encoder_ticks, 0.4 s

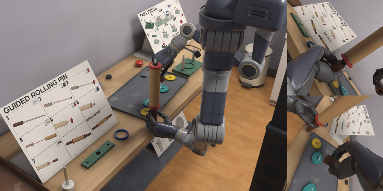R joints 3 12 -13 92 35 -75 -78, 475 -49 146, 32 -1 -95, 13 99 3, 22, tips 15 28 124, 23 65 125, 7 65 125, -10 41 57, -22 41 52. L joints -59 -4 1 38 66 87 59, 386 99 66, 88 -45 13, -44 -89 -11, 20, tips 15 -28 125, 21 -64 126, 5 -63 125, -12 -61 121, -28 -59 108. Torso joints 748. Base. Camera -273 969 904, 52 -64 -57, -77 -64 0
2079,2190,1897,3095,2444,1190,1166,22,15,28,124,23,65,125,7,65,125,-10,41,57,-22,41,52,1382,2001,2059,2476,2799,3033,2718,20,15,-28,125,21,-64,126,5,-63,125,-12,-61,121,-28,-59,108,748,0,0,2048

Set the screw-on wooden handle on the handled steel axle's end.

2008,2101,1837,3290,2221,1287,1281,7,17,44,120,22,56,122,6,57,122,-11,43,56,-21,41,52,1382,2000,2060,2473,2800,3030,2718,5,13,-59,113,20,-45,120,4,-57,123,-11,-57,120,-27,-58,108,748,0,0,2048
